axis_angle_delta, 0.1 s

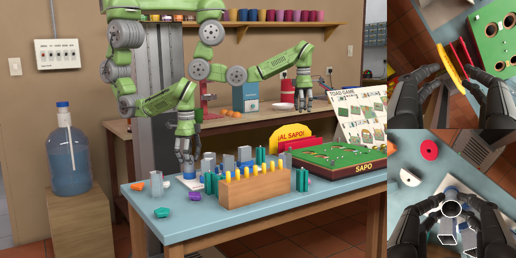R 360 -79 880, 0 0 -100, -58 82 0, 21, tips 19 -19 146, 18 18 146, -18 19 146, -18 -19 146. L 306 526 999, 0 0 -100, 87 -49 0, 45, tips 18 31 147, 18 -30 146, -18 -30 146, -18 30 147. Base. Camera 1460 -588 1236, -88 43 -20, 45 89 -5

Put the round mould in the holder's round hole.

right position: 0.0 0.1 1.0; gripper: 2.5; thumb: 0.0 -0.3 0.0; index: 0.0 0.3 0.0; middle: 0.0 0.3 0.0; ring: 0.0 -0.3 0.0
left position: 0.5 -0.7 -0.2; gripper: 4.2; thumb: 0.0 -0.3 0.0; index: 0.0 0.3 0.0; middle: 0.0 0.3 0.0; ring: 0.0 -0.3 0.0
base: 0.0 0.0 0.0
